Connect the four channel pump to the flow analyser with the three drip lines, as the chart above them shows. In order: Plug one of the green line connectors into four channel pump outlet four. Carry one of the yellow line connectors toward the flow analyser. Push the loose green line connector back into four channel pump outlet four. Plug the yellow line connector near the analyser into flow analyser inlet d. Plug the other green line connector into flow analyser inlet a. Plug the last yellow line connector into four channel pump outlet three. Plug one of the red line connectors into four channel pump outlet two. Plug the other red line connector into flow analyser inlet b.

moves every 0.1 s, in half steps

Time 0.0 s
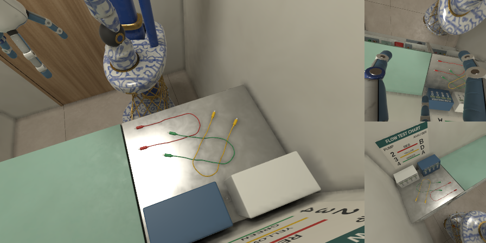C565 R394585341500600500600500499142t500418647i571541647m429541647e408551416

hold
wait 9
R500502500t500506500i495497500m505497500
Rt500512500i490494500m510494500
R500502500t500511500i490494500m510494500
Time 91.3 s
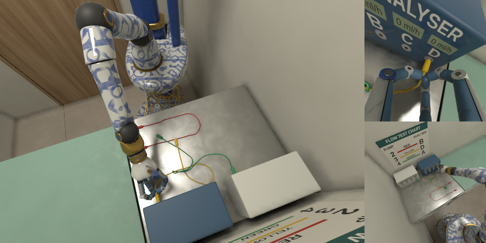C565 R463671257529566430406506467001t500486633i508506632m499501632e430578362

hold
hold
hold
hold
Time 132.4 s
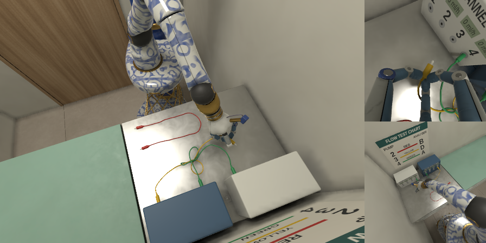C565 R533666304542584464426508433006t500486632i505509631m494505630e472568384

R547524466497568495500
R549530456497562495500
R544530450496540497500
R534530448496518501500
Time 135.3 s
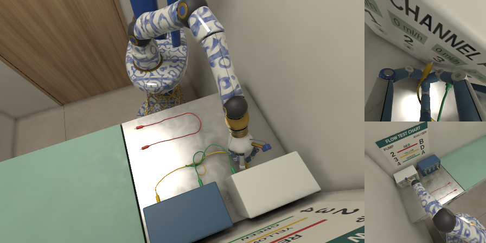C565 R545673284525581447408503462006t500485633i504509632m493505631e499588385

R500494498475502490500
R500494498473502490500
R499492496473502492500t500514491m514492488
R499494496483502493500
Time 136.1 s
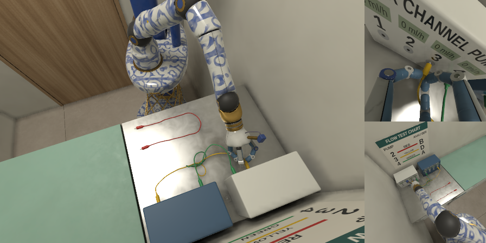C565 R545671284529566431407502462004t500486633i503508631m493503631e497584388

hold
R495498493
R495498491
R498498488
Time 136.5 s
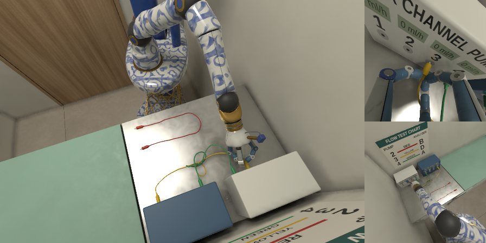C565 R545671284529566431407502462004t500486633i503508631m493503631e497583388

R500498484
R501498482i490488488
R501498480
R501500482
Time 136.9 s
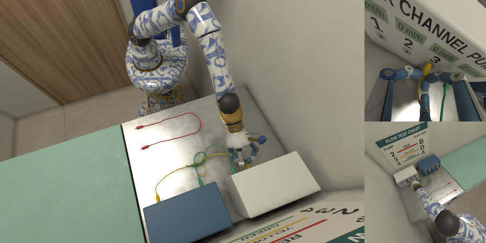C565 R546671283529566431407502462005t500485633i503508631m493503631e497584387

R498498484
hold
hold
R498498488
R497498492
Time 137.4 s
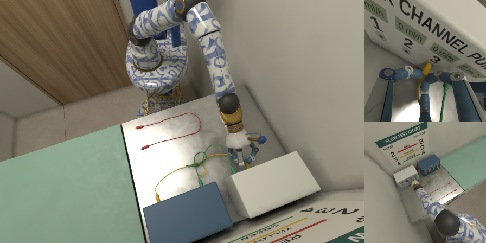C565 R546671283530566431408502462005t500485633i503508631m493503631e497584387

R497498493
R497498493
hold
R497498493
hold
R500500500500500500500
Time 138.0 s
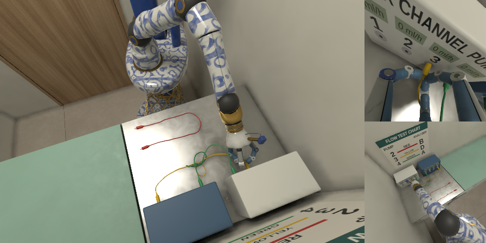C565 R545671283530566431408501462005t500485633i503508631m493503631e497584387

hold
hold
Rt500515490
hold
R500500500500500500500
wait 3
Rt500514491i490490489m513493490
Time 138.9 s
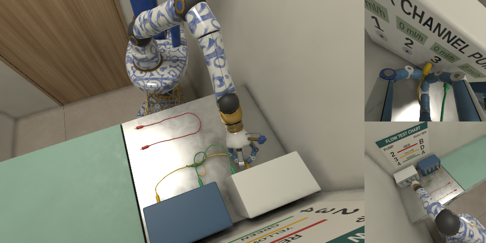C565 R546671283530566431408501462004t500486633i503508631m493503631e497584387

Rt500506495i498495495m505498495
Rt500496499i510502500m493505500
Rt500491499i515505501m487508501
Rt500491500i514505502m485509502
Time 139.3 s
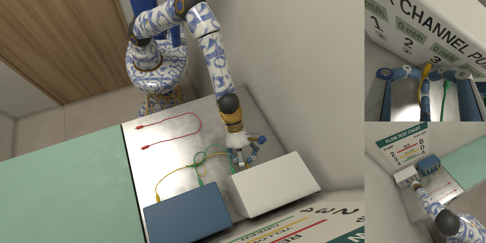C565 R546671283530566431408501462020t500480632i513511631m486508631e497584387

Ri511502501m488507502
Ri505500501m492504502
hold
R496498501t500501500
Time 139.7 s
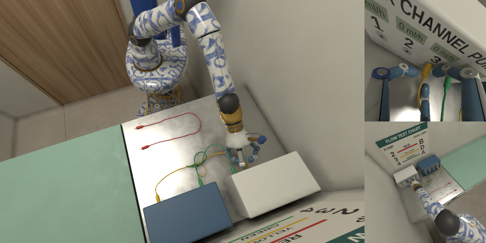C565 R546671283530566431408501462034t500476632i520512633m477513633e497584387

R490492503500504500500t500501500
R481484507502508500500m501500500
R472478514505514505500
R459472518511522510500m503499500
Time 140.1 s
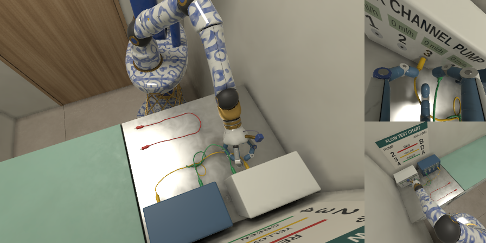C565 R540668285523568431405500469033t500477632i520512633m477513633e499583392

R448462523518532513500m503498500
R438456523526542516500
R428456522530548516500
R421462519532552517500
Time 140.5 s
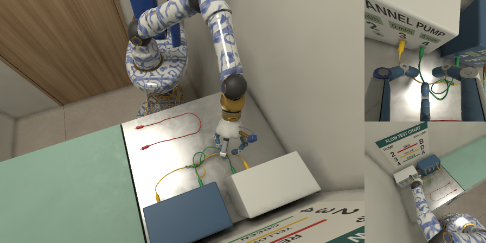C565 R525659291496582443400494499031t500477632i520512633m480512633e507588403

R415466518534556515500
R411472517533558511500
R407480517527558506500
R402486518522558503500
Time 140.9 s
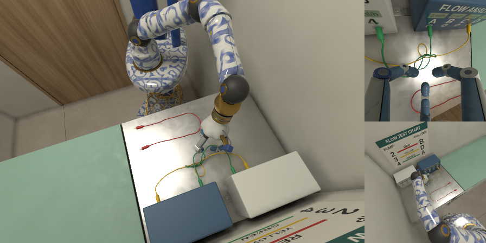C565 R505654295472591469409485538030t500477632i520512633m480512633e507591396

R398492518514558500500
R394498517508558501500
R392506519504558501500
R392516519502556500500e496512475
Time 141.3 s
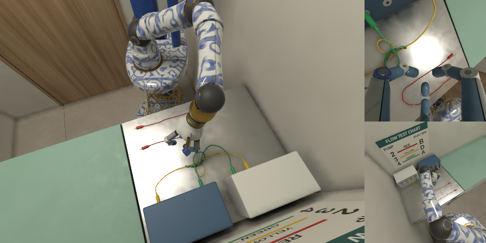C565 R482654300464592488433483572030t500477632i520512633m480512633e504591390

R393526517502554502500
R394536517502550502500
R396546517500542500500
R405552515500532500500
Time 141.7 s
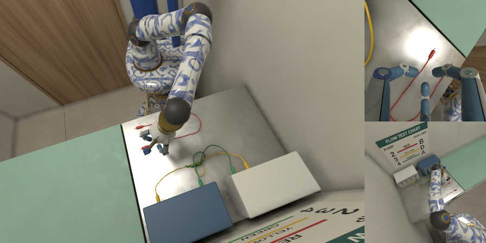C565 R459663305462592501461483591030t500477632i520512633m480512633e502594383

R426552512500520502500
R450544509500508502500
R473532506
R488520502500500500500
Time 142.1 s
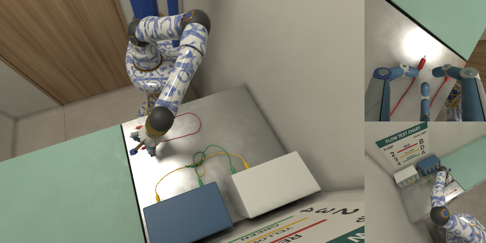C565 R449672306461592504467482593030t500477632i520512633m480512633e501597379

R496510499
hold
hold
hold
R498506500
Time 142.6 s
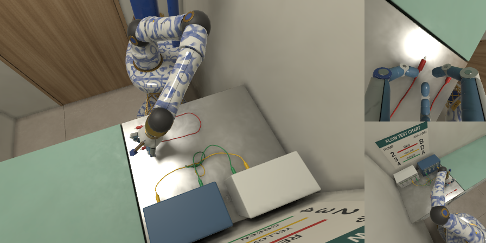C565 R449673306461592504467482593030t500477632i520512633m480512633e501597379

R496516501
R494528501500502502500
R494534499
R496532499
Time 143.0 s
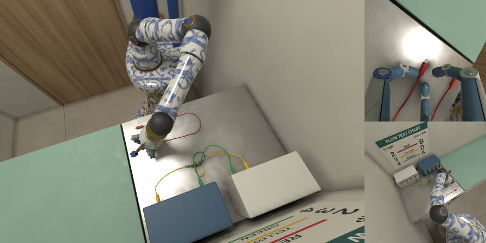C565 R448679306460592504469482593030t500477632i520512633m480512633e502600377

R498528500
R500522500
R500518500m498500501
R500512500
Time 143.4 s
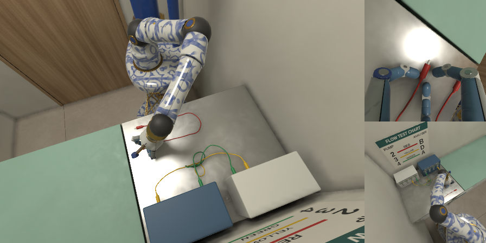C565 R448682306461592504469483593028t500479630i520512633m483512630e502601376

R498508500502500500500t500498503m496499504
Rt500497504m495499504
Rm494499504
Rt500496504m494499504
R500508502m493499504
Rt500498503i498499500m496498504
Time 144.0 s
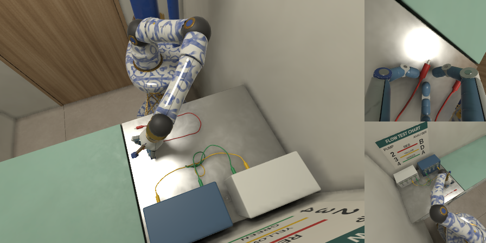C565 R448681306461592504468483593028t500479632i520512633m483512631e502601376

Rt500503502i496497500m501497502
R498508500t500504501i496497500m502497502
R498508500i495497500m503497501
R498506500t500503501i495497500m502497501
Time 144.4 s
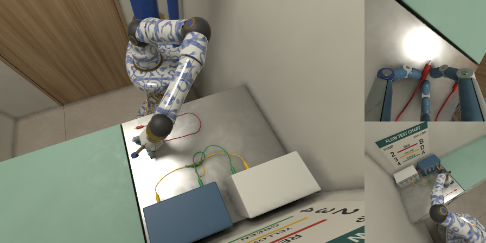C565 R448682306461592504468482593018t500483631i515509633m487509631e502601376

Ri495497500m502497501
Rt500500501i499500499m502497501
Rt500497501m503497501
R500506502t500501500i496497497m501498499
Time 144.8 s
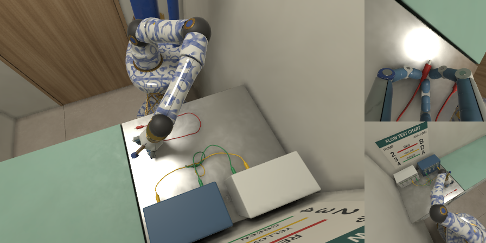C565 R448682306461592504469482593013t500484631i513509632m490507632e502601376

Rt500503499i493495496m503497497
R500506500t500506498i490493494m506495495
hold
Rt500506498
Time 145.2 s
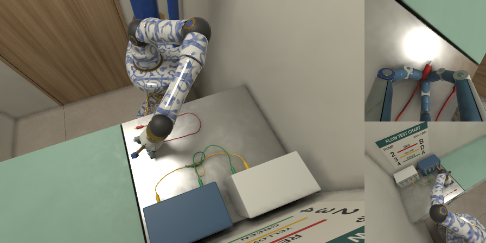C565 R448682306461592504469482593009t500485631i507509631m492506630e502601376

hold
Ri495492495
R500500500500500500500t500507497m506496496
R500496500t500511495i490489490m510493492
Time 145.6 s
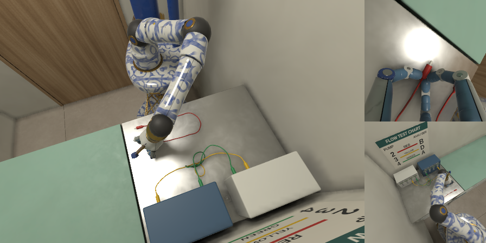C565 R448682306461592504469483593008t500485631i506509631m492506630e502601376

R502490502t500512494i489488489m511492491
R512476502t500510495i492490493m508494494
R528462502502498500500t500509495i494491494m507495495
R550458501500488502500m508494494
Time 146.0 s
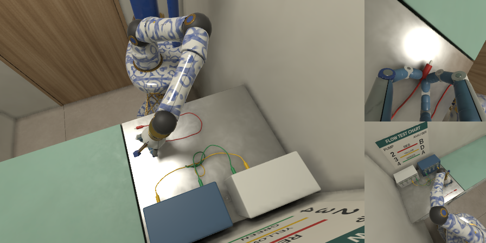C565 R452676306461592504467482593007t500485632i504509631m493505631e502599378

R568460502495476503500t500511494i493490492m509494493
R585462502492464503500t500510495i494490493m508494494
R592468503490454503500
R594474503488448502500
